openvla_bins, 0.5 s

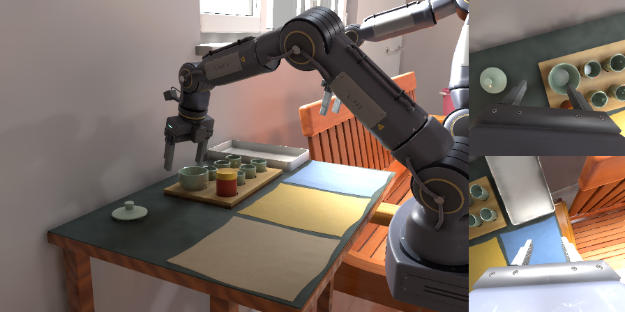R 290 -140 1374, -20 88 42, 69 -18 70, 58. L -125 15 1122, -20 86 46, 75 -17 64, 83. Base. Camera 411, 0 -96 -27

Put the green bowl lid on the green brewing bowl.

128 128 128 128 128 128 134 72 154 67 129 80 118 158 128 128 128
